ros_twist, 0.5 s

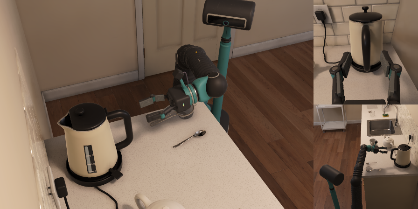R 603 79 1093, 67 -72 -16, -73 -68 0, 58. Camera 1349 449 1824, -69 -31 -65, -40 91 -1

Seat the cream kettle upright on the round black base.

twist: {linear: {x: -0.007, y: 0.011, z: 0.005}, angular: {x: 0.01, y: 0.00, z: 0.00}}
gripper: {position: 0.058}
